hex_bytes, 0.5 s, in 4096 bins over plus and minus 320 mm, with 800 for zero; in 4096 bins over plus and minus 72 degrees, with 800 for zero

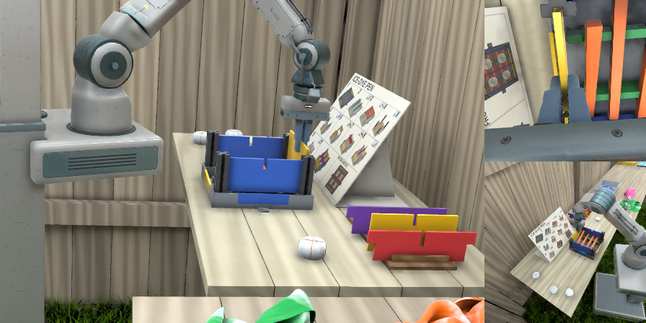R 177 417 1614, -1 100 0, -99 -1 -16, 5. Base. Camera 544, 2 28 96, 100 -8 0

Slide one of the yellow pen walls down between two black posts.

800802884800800800FFC800800800
